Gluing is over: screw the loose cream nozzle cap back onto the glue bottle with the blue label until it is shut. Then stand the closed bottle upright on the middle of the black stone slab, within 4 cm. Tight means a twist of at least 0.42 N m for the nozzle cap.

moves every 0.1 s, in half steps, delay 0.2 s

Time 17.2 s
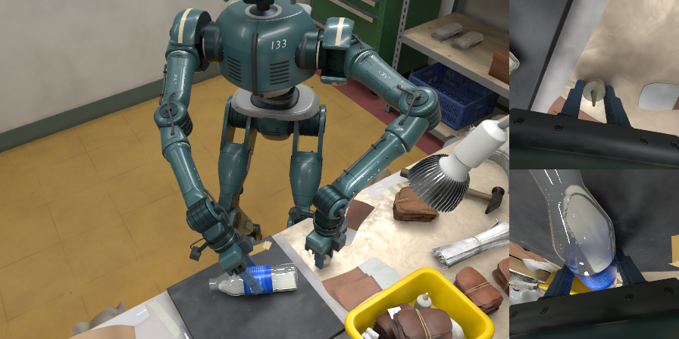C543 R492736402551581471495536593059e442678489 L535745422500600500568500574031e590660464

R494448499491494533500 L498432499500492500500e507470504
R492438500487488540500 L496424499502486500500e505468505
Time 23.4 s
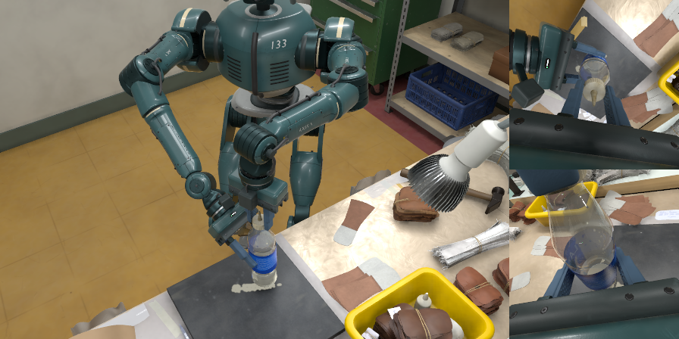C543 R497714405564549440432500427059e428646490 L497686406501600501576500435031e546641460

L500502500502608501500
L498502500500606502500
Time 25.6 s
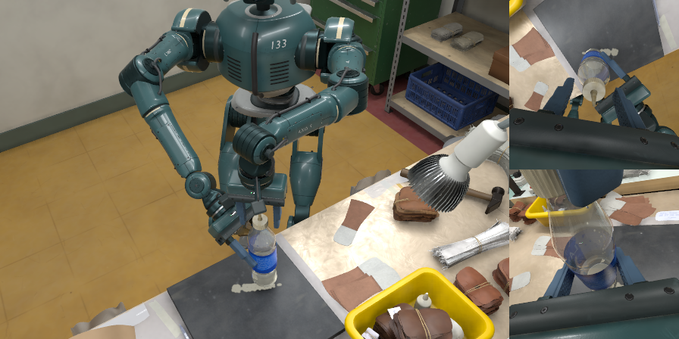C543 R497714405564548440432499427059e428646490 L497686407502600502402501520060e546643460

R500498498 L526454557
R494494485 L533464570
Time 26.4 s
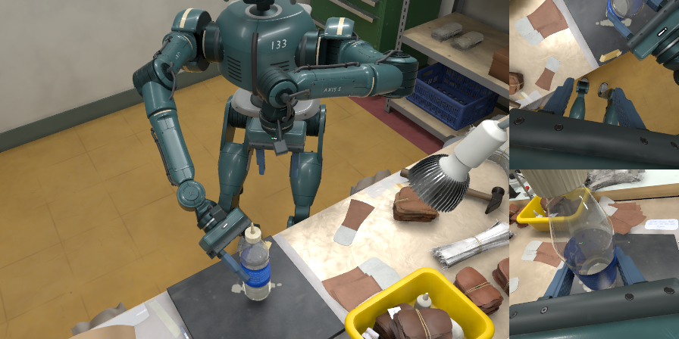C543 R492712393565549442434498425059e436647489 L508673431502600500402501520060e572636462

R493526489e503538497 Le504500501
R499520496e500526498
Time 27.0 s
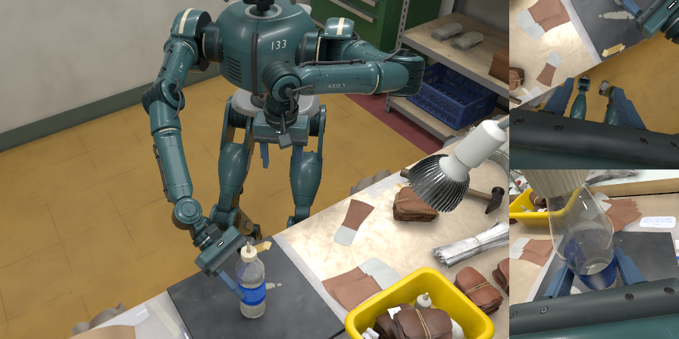C543 R490719388565549442435497424059e439661487 L510673434502600501402501520060e575636463

hold
hold
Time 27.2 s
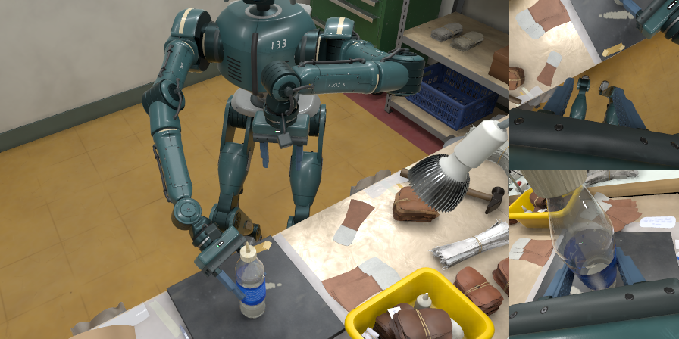C543 R490719388565549442434497424059e439661487 L510673435502600501402501520060e575636463

hold
L500502498
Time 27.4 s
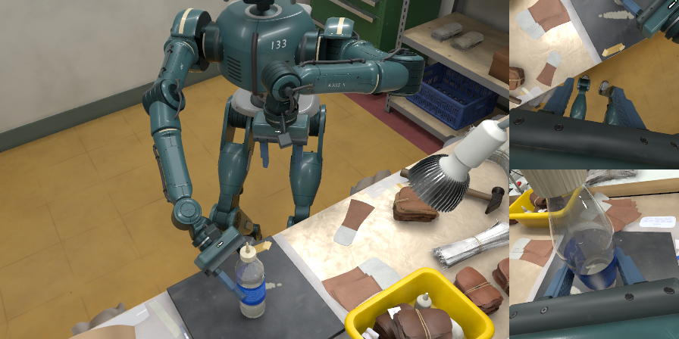C543 R490719388565549442434498425059e439661487 L510673435502600501402501520060e575636463

hold
L499502496
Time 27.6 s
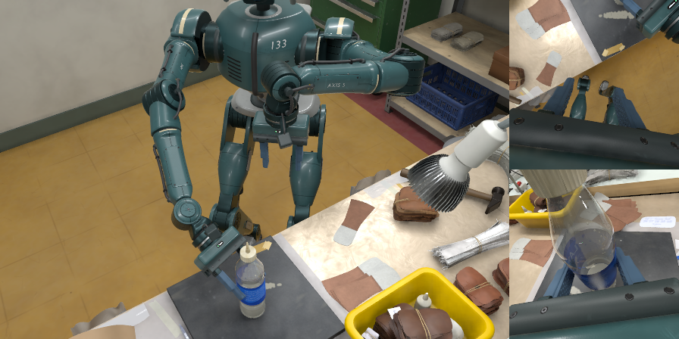C543 R490719388565549442434498425059e439661487 L510673435502600501402501520060e575636463

hold
hold
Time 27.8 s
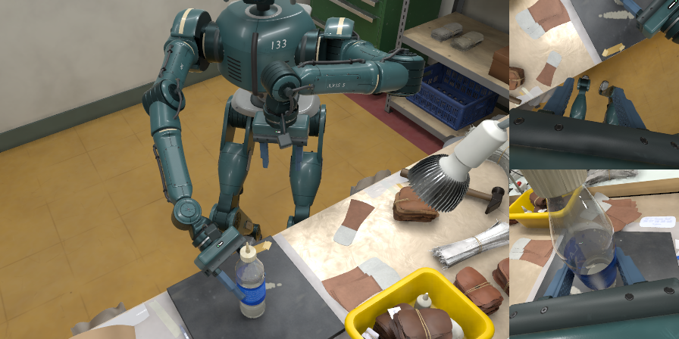C543 R490719388565549442434498425059e439661487 L510673434502600501402501520060e575636463

hold
R500508500500500502533
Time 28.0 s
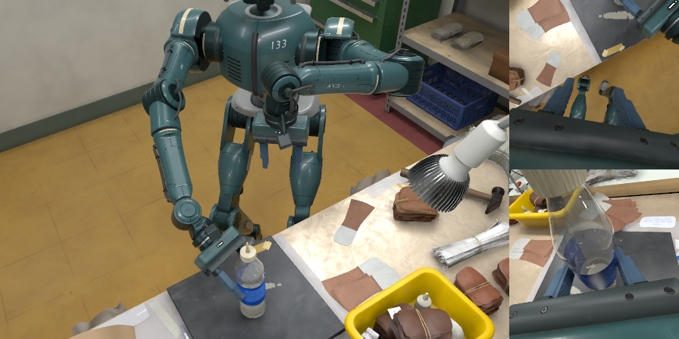C543 R490719388565549442434498425059e439661487 L510673434502600501402501520060e575636463

R500504500
hold
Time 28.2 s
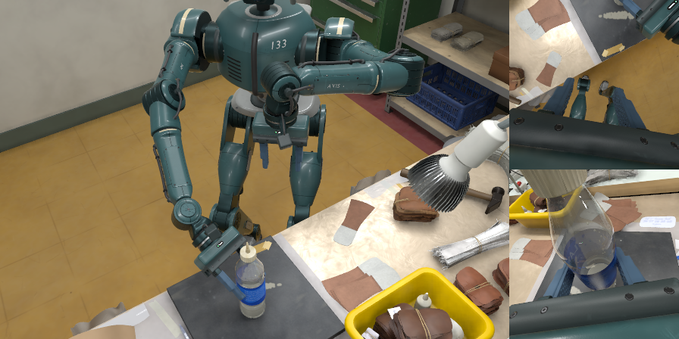C543 R490719388565549442434498425059e439661487 L510673434502600501402501520060e575636463

R500494502
R492492508
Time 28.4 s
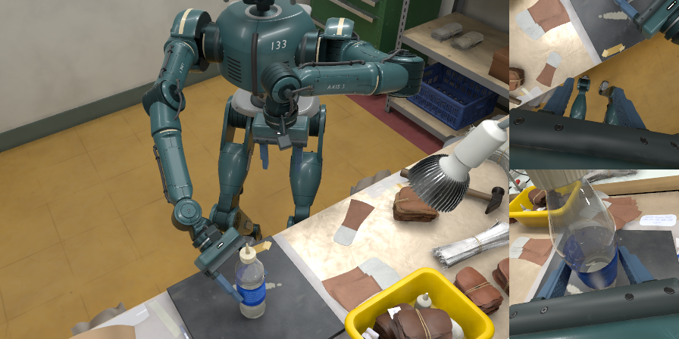C543 R490720388565549442434498425077e439661487 L510673434502600501402501520060e575636463

R481486515
R471478525
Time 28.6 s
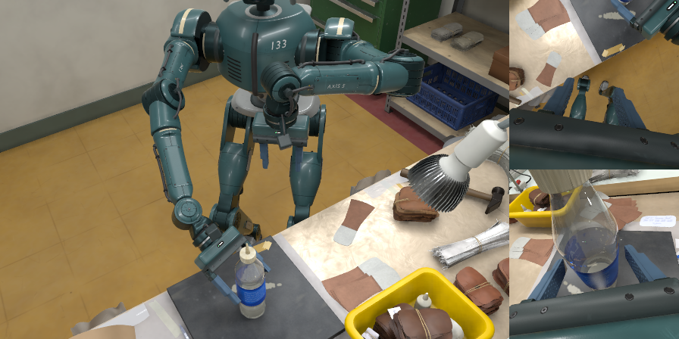C543 R490719389565549442434497425092e439661487 L510673434502600501402501520060e575636463

R463472534
R456466539
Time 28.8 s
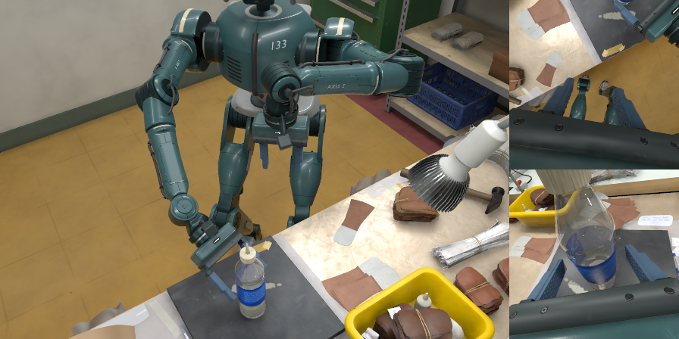C543 R487717391565549442434497425092e436658487 L510673434502600501402501520060e575636463

R455464542500498500500
R458466539
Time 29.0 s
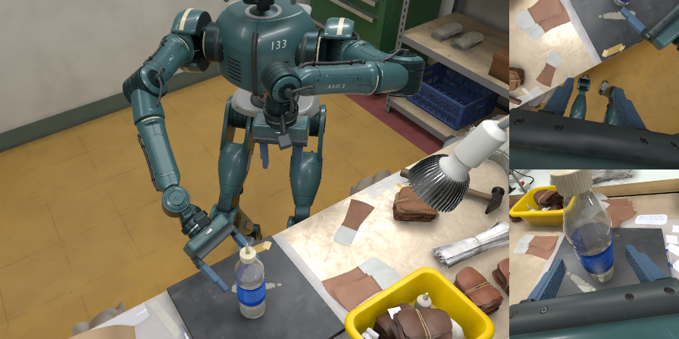C543 R483714395564549442434497425092e429652489 L510673434502600501402501520060e575636463

R461470536
R470476528
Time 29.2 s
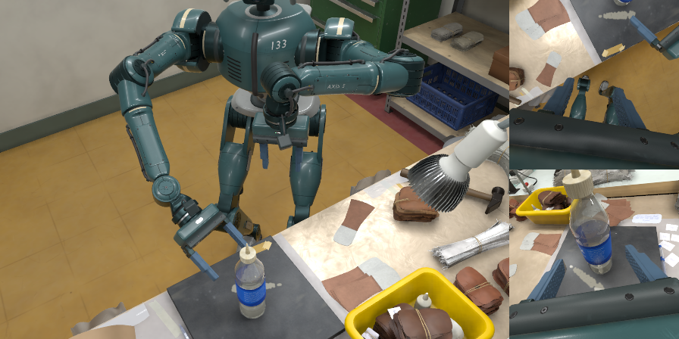C543 R478710399565549442435497424092e422647492 L510673434502600501402501520060e575636463

R478484520
R488494509
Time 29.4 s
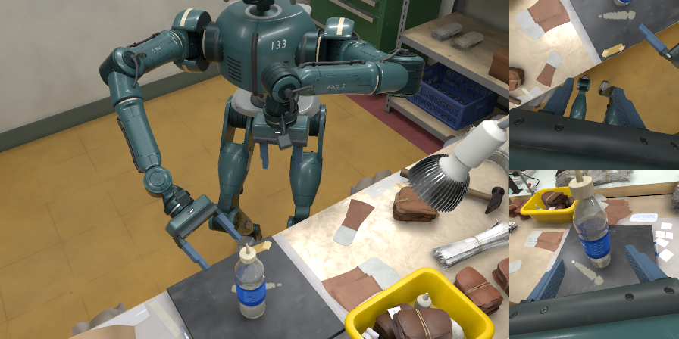C543 R474706403565549442434497425092e416643495 L510673434502600501402501520060e575636463

hold
R500500500
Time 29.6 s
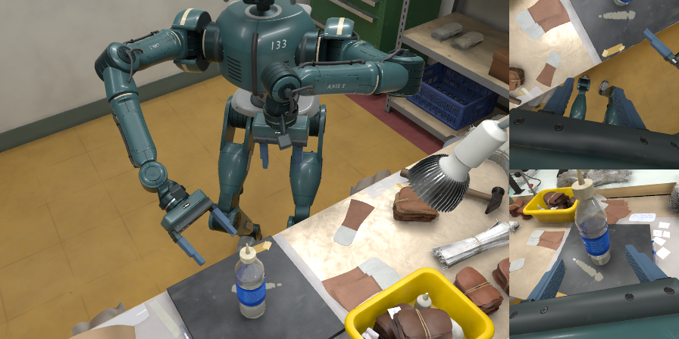C543 R471705405565549442435497424092e413640497 L510673434502600501402501520060e575636463

hold
hold
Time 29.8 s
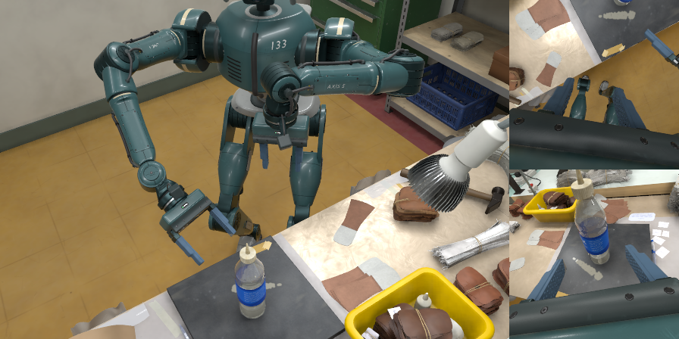C543 R471705405565549442435497424092e413640498 L510673434502600501402501520060e575636463

hold
hold
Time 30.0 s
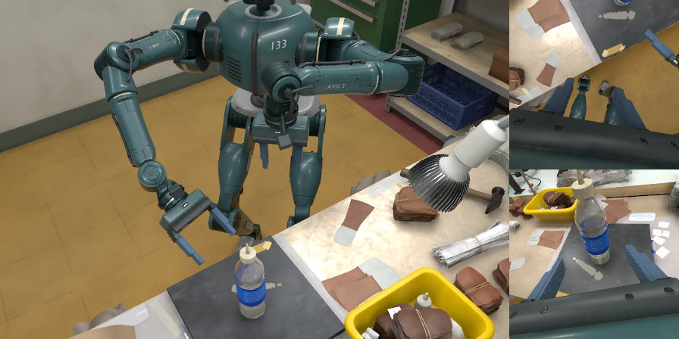C543 R471705405565549442435497424092e413640498 L510673434502600501402501520060e575636463

hold
hold
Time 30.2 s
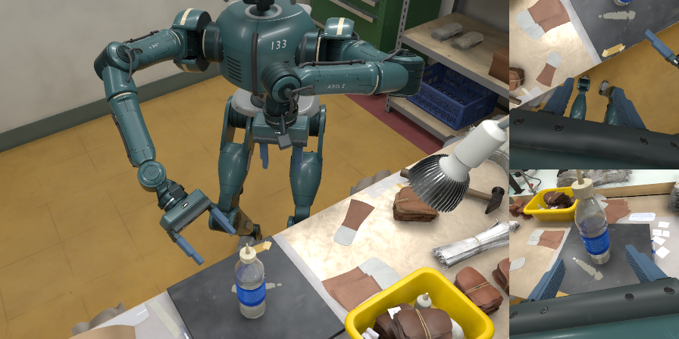C543 R471705405565549442435497424092e413640498 L510673434502600501402501520060e575636463

hold
hold
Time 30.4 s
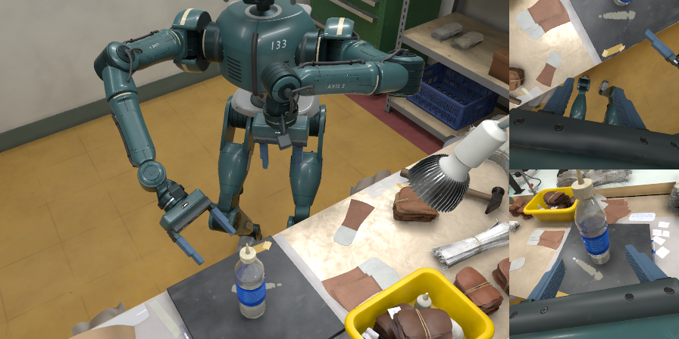C543 R471705405565549442435497424092e413640498 L510673434502600501402501520060e575636463

hold
hold
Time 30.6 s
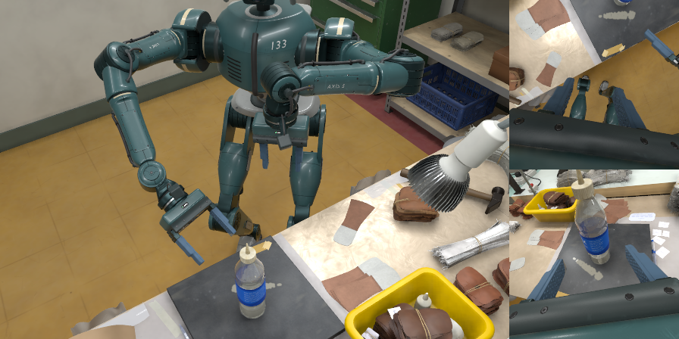C543 R471705405565549442435497424092e413640498 L510673434502600501402501520060e575636463

hold
hold
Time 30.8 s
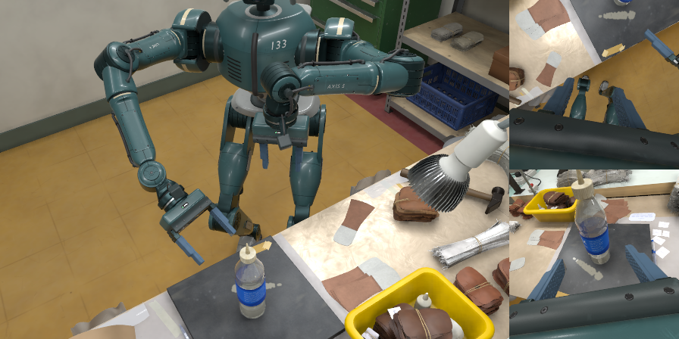C543 R471705405565549442435497424092e413640498 L510673434502600501402501520060e575636463

hold
hold
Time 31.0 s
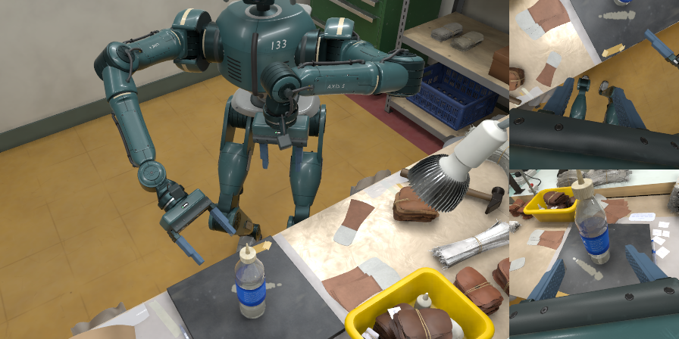C543 R471705405565549442435497424092e413640498 L510673434502600501402501520060e575636463

done
